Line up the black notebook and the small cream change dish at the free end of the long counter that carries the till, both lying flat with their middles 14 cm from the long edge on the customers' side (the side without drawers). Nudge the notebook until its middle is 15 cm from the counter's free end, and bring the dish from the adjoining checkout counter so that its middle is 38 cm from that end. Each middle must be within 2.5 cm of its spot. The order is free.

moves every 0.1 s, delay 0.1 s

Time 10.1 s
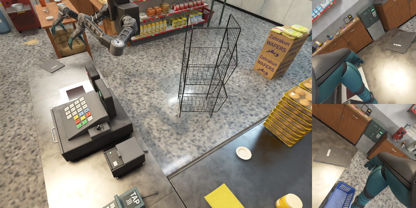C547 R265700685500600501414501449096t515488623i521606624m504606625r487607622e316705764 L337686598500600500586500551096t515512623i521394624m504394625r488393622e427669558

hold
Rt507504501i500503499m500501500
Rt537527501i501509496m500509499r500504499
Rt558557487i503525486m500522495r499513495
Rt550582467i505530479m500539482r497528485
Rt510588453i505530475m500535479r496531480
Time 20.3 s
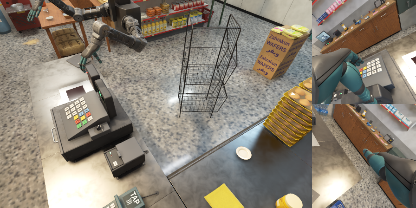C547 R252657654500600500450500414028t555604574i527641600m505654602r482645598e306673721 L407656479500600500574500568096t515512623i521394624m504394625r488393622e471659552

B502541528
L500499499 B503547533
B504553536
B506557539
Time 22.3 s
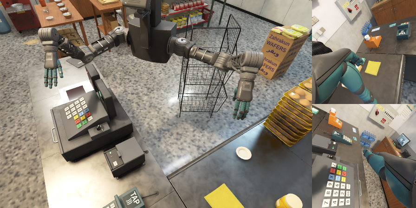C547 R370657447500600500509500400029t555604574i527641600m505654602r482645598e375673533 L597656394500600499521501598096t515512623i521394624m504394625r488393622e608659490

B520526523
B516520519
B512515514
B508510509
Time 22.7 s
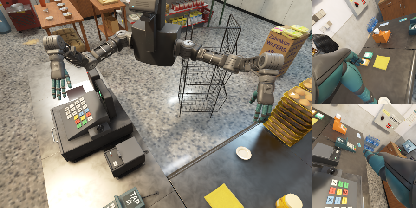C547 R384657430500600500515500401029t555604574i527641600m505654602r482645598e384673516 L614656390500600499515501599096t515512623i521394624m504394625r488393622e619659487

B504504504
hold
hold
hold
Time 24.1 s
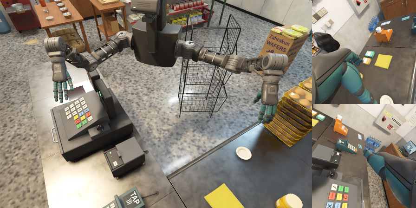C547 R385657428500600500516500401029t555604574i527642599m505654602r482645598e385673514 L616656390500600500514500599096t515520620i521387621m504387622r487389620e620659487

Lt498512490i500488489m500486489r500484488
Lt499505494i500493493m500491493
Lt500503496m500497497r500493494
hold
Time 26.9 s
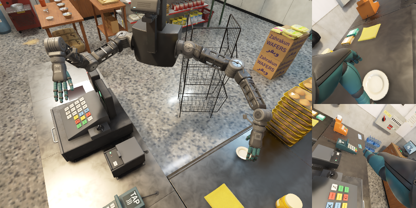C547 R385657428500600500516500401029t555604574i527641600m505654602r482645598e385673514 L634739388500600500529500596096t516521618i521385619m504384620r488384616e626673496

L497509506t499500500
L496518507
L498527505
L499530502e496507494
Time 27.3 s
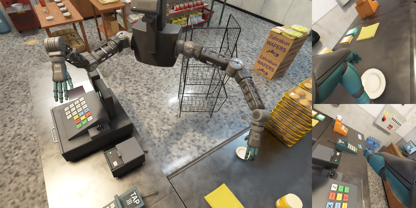C547 R385657428500600500516500401028t555604574i526641600m505654602r482645598e385673514 L633744390500600500529500596096t515521618i521385619m504384620r488384616e626674497

L500524500
L500515499499500500500
L501512501
L500509501
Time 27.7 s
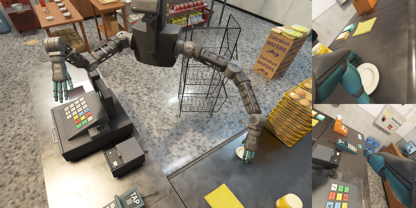C547 R385657428500600500516500401028t555604574i526641600m505654602r482645598e385673514 L633753390500600499529501596096t515521618i521385619m504384620r488384616e625676495

hold
hold
hold
L499498501
L499493501t500495503i500507504m499504503r500504503
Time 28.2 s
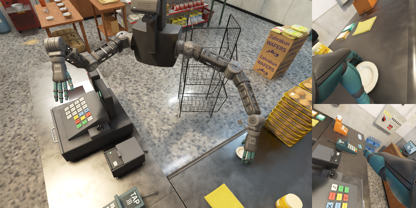C547 R386657428500600500516500401028t555604574i526641600m505654602r482645598e385673514 L633754390500600498529502596096t515521618i521385619m504384620r488384616e625676495

L499493500m500505503
Li500508504m500505503r500505503
Lt500495503i500507503m500505503r500506503
Li500506502m500505502r500506503
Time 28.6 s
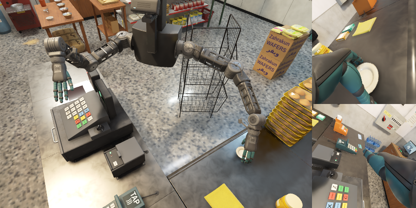C547 R385657428500600500516500401028t555604574i526641600m505654602r482645598e385673514 L632752390500600499529501596096t515517621i521393623m504389623r488389619e625675496

Lt500495502m500505502r500505502
Lt500494502i500503501m500505501r500505501
Li500506500m500504500r500505500
Lm500505500r500504500
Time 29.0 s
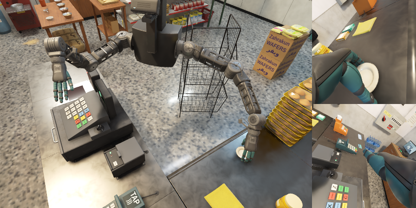C547 R385657428500600500516500401028t555604574i526641600m505654602r482645598e385673514 L632752390500600499529501596096t515511623i521398625m504396625r488396622e625675496

Lm500505500r500504500
Lt500494500i500504500m500506500r500504500
Li500506500m500505500r500504500
Lt500495500m500505500r500504500
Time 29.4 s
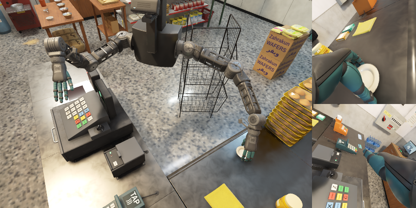C547 R385657428500600500516500401028t555604574i526641600m505654602r482645598e385673514 L632752390500600499529501596087t515506624i521405625m504402625r488401622e625675496

Lt500501500i501500500m500505500r500504500
Li500499500m500505500r500504500
Lm500505500r500504500
Lt500493501i500504500m500500501r500507500
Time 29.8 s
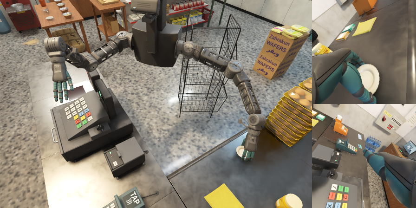C547 R385657428500600500516500401028t555604574i526641600m505654602r482645598e385673514 L632752390500600499529501596085t515507624i521406625m504407625r488406622e625675496

Lt500487502i500506501
Lt500483502i500508501m500502500
Lt500486502r500501500
Lm500504499
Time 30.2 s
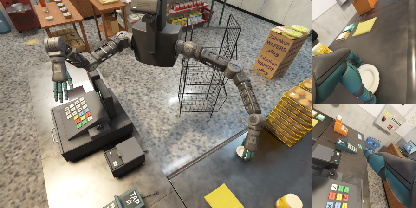C547 R385657428500600500516500401028t555604574i526641600m505654602r482645598e385673514 L632752390500600499529501596082t515504624i521407625m504407626r488410622e625675496

Lr500502500
hold
hold
L499490501
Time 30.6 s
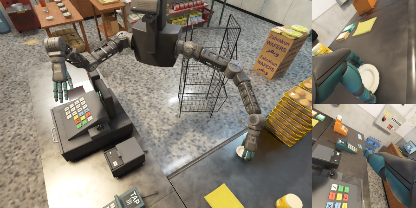C547 R385657428500600500516500401028t555604574i526641600m505654602r482645598e385673514 L632752390500600499529501596082t515504625i521407625m504407625r487410622e625675496

L497479502
L494467505
L488459508
L483454512
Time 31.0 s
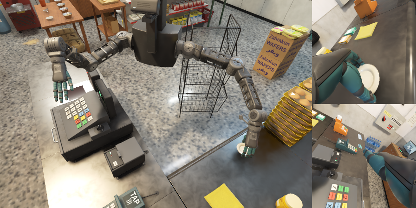C547 R385657428500600500516500401028t555604574i526641600m505654602r482645598e385673514 L630740392500600499529501596082t515504625i521407625m504407625r487410622e629668501

L479453514500501501500t498487501
L477453516501501501500
L475454517
L474455517
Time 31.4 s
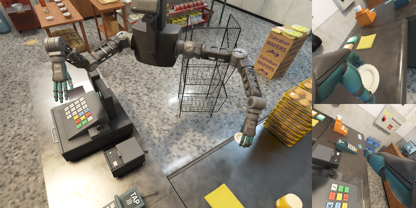C547 R385657428500600500516500401028t555604574i526641600m505654602r482645598e385673514 L620720399500600499530501595081t514504624i521407625m504407625r487410622e632658510

L473456518
L473456518t501488501
L472456518
L472456517
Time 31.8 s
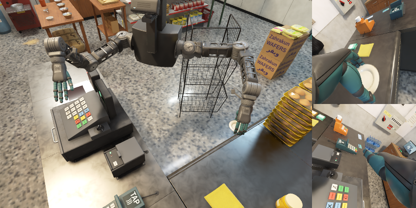C547 R385657428500600500516500401028t555604574i526641600m505654602r482645598e385673514 L609701407500600499530501595081t515504624i521407625m504407625r487410622e634651518

L472456517
L473456516
L473456516
L473455515501501500500
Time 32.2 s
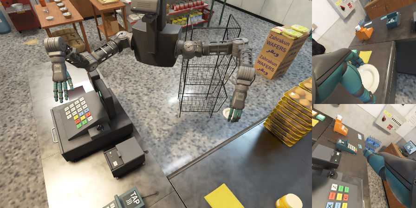C547 R385657428500600500516500401028t555604574i526641600m505654602r482645598e385673514 L597682414500600499530501595081t515504624i521407625m504407625r487410622e634648521

L474454514
L476456512
L479460511
L484469508
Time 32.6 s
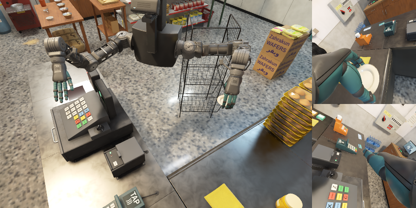C547 R385657428500600500516500401028t555604574i526641600m505654602r482645598e385673514 L587664420500600500530500595081t515504624i521407625m504407625r487410622e633651516

L489478505
L495489502
hold
L500500500
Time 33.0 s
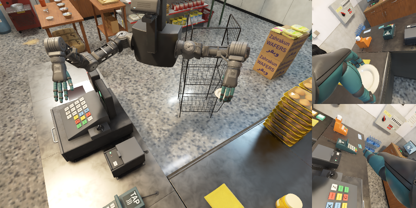C547 R385657428500600500516500401028t555604574i526641600m505654602r482645598e385673514 L584658421500600500530500595081t515504624i521407625m504407625r487410622e632654511

hold
hold
hold
B499499499
B497496495
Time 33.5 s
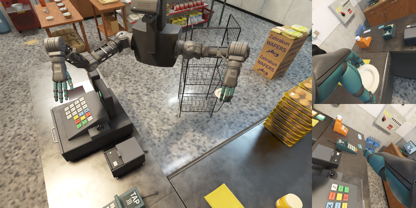C547 R385657428500600500515500401028t555604574i526641600m505654602r482645598e384673514 L584658421500600500530500595081t515504624i521407625m504407625r487410622e632654511

B493492490
Li498508500r501502500 B488487485
B484482480
B481477475
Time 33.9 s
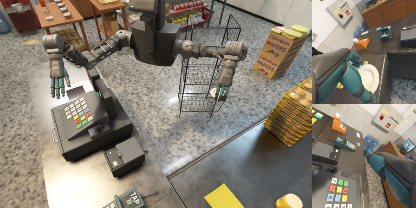C547 R377657439500600500511500401029t555604574i526641600m505654602r482645598e379673524 L575658423500600500534500594081t515504624i520408625m504407625r488410622e627654511

B478473471
B475468466
B473463462
B471459458
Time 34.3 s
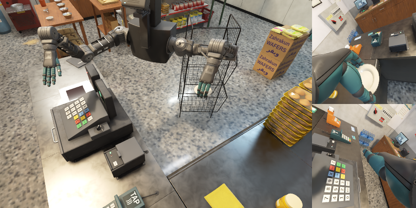C547 R356657466500600500502500400029t555604574i526641600m505654602r482645598e366673550 L551658431500600500543500590081t515504624i520408625m504407625r488410622e611654513

B469454455
B469449451
B469444448
B469440446
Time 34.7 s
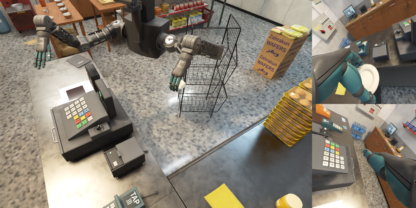C547 R327657507500600500487500401029t555604574i526642600m505654602r482645598e350673590 L516658445500600500556500583081t515504624i520408625m504407625r488410622e587654518

Lt499488502i500507501 B469437445
B471434443
B475431442
L499499500500500501500 B477429441
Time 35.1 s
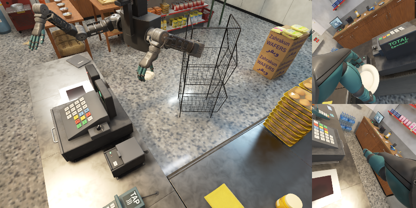C547 R297657560500600500471500404029t555604574i526642600m505654602r482645598e334673637 L473658467500600500569500572082t514504624i521408625m504407625r488410622e555654527

B480428442
B483427442
B486428443
B490430444
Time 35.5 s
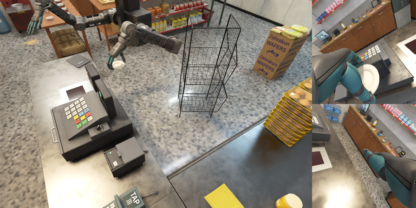C547 R271657617500600499455500411029t555604574i526642599m505654602r482645598e320673686 L428658495500600500580500560082t514504624i521408625m504407625r488410622e520654539

B494433446
Ri500502497 L500500499 B496436448
L500500499 B499440451
B501444454
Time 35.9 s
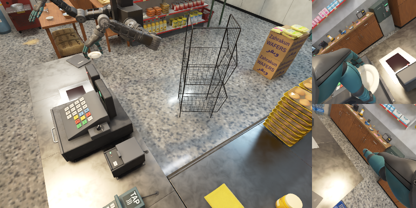C547 R252657668500600499442500419028t555604574i526641600m505654602r482645598e311673729 L388658523500600500589500546082t514504624i521408625m504407625r488410622e486654553

B503449457
B504454461
B505460466
B505466470
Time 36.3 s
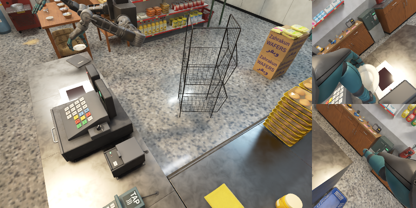C547 R241657706500600499432500426028t555604574i526641600m505654602r482645598e307673760 L359658547500600500593500536082t514504624i521408625m504407625r488410622e460654564

B505471474
B505476479
B504482484
B502488489
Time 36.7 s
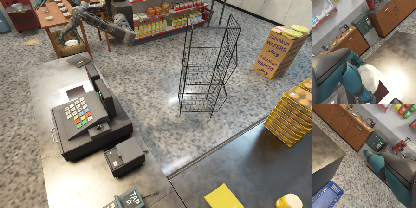C547 R236657727500600500428500431028t555604574i526641600m505654602r482645598e306673776 L344658560500600500596500530082t514504624i521408625m504407625r488410622e445654571

hold
hold
hold
hold
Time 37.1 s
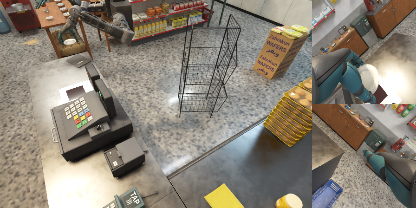C547 R236657729500600499427500431028t555604574i526641600m505654602r482645598e306673778 L342658561500600500596500529082t514504624i521408625m504407625r488410622e444654572

hold
Lt501488501
hold
hold
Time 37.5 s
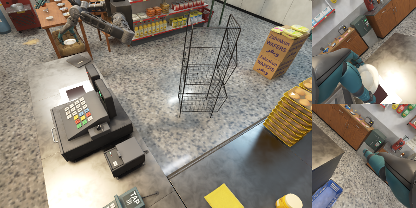C547 R236657729500600500427500431028t555604574i526641600m505654602r482645598e306673778 L342658561500600500596500529082t515504624i521408625m504407625r488410622e444654572

hold
L498509505500499500500
L495519510500498500500
L492532516500496500500
L490540521500495500500
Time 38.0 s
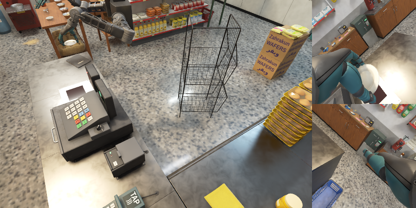C547 R236657729500600500427500431028t555604574i526641600m505654602r482645598e306673778 L341663564500600500595500531081t515504624i521408625m504407625r488410622e447652573

L489546524500493500500
L489550525500492500500
L490551525500491501500
L491551524500490501500
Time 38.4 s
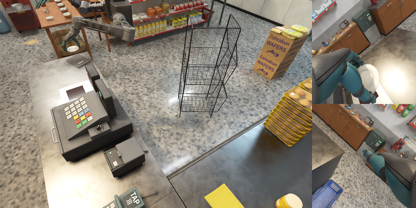C547 R236657729500600500427500431028t555604574i526641600m505654602r482645598e306673778 L336684574500600500591500541081t515504624i521408625m504407625r488410622e447651574

L492551524500490500500
L492552523500489500500
L492552522500488500500t499488502m500503501
L494553522500487500500
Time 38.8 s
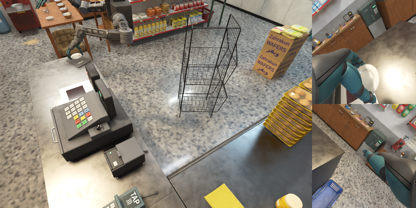C547 R236657729500600500427500431028t555604574i526641600m505654602r482645598e306673778 L332706584500600500584501555081t515504624i521408625m504407625r488410622e440659571

L495553521500486500500
L495553520500486500500
L495554518499486500500
L497554515499486500500
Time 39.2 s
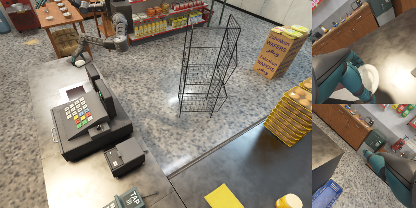C547 R236657729500600500427500431028t555604574i526641600m505654602r482645598e306673778 L330728593500600500571500570082t515504625i521408625m504408626r488410622e429676570

L498550512500487500500
L499544507500489500500e485528507
L500532504499494500500
L500519501499498500500
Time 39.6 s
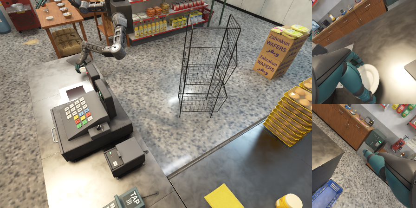C547 R236657729500600500427500431028t555604574i526641600m505654602r482645598e306673778 L329749597500600499558501582082t515504625i521408625m504408626r488410622e423688573

L500509500500499500500
hold
hold
hold
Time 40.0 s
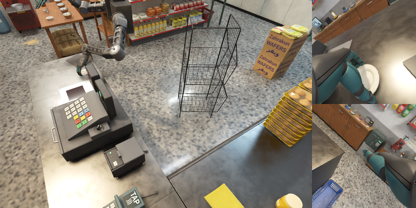C547 R236657729500600500427500431028t555604574i526641600m505654602r482645598e306673778 L329752597499600499556501583082t515505624i521407625m504407626r488410622e422690573

Lt500494501i500503500m500501500r500501500
Lt500501500i500501500m500501500r500501500
Lt500502500i500498500m500498500r500498500
Lt500504500i500496500m500495500r500495500
Lt500507498i500486499m500486500r500483500
Lt500512495i500485497m500482497r500481498
Lt500507497m500488497
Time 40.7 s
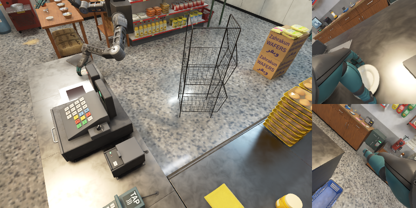C547 R236657729500600500427500431028t555604574i526641600m505654602r482645598e306673778 L329752597499600499556501583096t515513622i521394624m504395626r488395622e422690573

hold
Li500496498
hold
L500496500t500501499i500495497m500499499r500499499
L500489500
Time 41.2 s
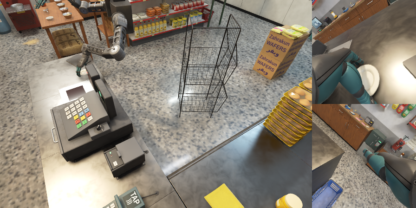C547 R236657729500600500427500431029t555604574i526641600m505654602r482645598e306673778 L329752597499600499556501583096t515516621i521394624m504389623r488389620e422689573

L500478499t500503499i501492496m500498499r500497498
L500467499
L500459499t500504498i501489494m500496498r500496498
L500454500i500490495
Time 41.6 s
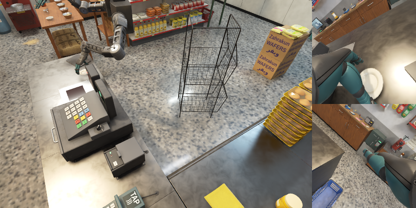C547 R236657729500600500427500431029t555604574i526641600m505654602r482645598e306673778 L329741597499600499556501583096t515519620i521391623m504388622r488386618e423685572

L499454500
L499457500
L500465500
L500475500
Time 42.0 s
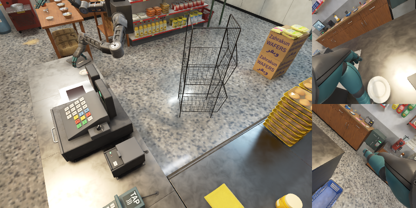C547 R236657729500600500427500431029t555604574i526642600m505654602r482645598e306673778 L329723597499600499556501583096t515521618i521384620m504385620r488384617e422681570

L500486500
L500494500
hold
L500500500
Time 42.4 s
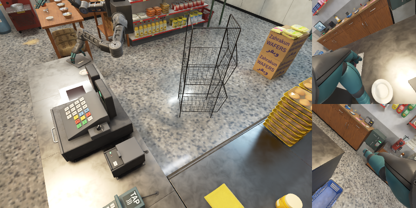C547 R236657729500600500427500431029t555604574i526642600m505654602r482645598e306673778 L329717597499600499556501583096t515521618i521384620m504384620r488384617e421680570

hold
hold
hold
hold
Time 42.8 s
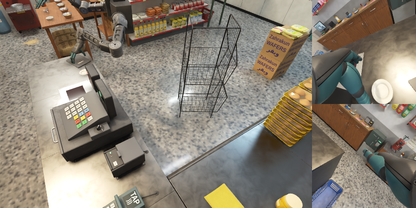C547 R236657729500600500427500431029t555604574i526642599m505654602r482645598e306673778 L329717597499600499556501583096t515521618i521384620m504384620r488384617e421680570

hold
hold
hold
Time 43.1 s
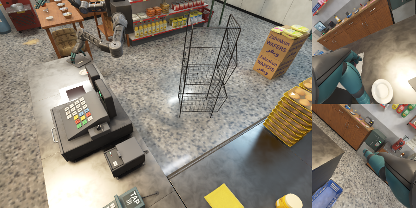C547 R236657729500600500427500431029t555604574i526642599m505654602r482645598e306673778 L329717597499600499556501583096t515521618i521384620m504384620r488384617e421680570

hold
hold
hold
hold
hold
hold
hold
hold
hold
hold
hold
hold
hold
hold
hold
Ri501502497
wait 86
Ri500502497
hold
hold
Ri500502497
hold
hold
hold
hold
hold
hold
hold
hold
hold
hold
hold
hold
hold
hold
hold
hold
hold
hold
hold
hold
hold
hold
hold
hold
hold
hold
hold
hold
hold
hold
hold
hold
hold
hold
hold
hold
hold
hold
done
